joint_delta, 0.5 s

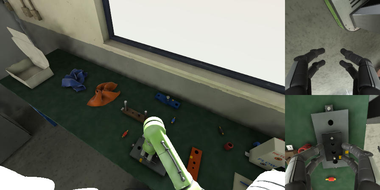R joints -31 -31 48 94 60 -148 -53, 329 -44 925, -1 0 -100, -82 58 1, 47, tips 18 -31 146, 18 32 146, -18 32 146, -18 -32 146. L joints 99 -14 11 48 140 52 137, -23 365 574, -31 -1 -95, -60 -78 20, 39, tips 18 28 147, 18 -28 146, -18 -28 146, -18 28 147. Torso joints 804. Base. Head 0 50. Camera 108 1 1646, 64 0 -77, 0 -100 0

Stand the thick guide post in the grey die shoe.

R504474706283510490718461t500524494i500466490m500466490r500533490 L500522453527500502498501t500500500i500500500m500500500r500500500 T502 B500500500
